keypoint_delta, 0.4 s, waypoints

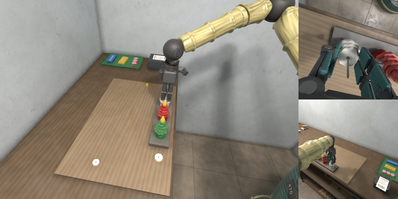R 112 496 650, 0 100 0, -15 0 -99, 39. Camera 607, 3 64 77, 100 -5 0

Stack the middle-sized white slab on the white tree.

R500501500502499512499499488
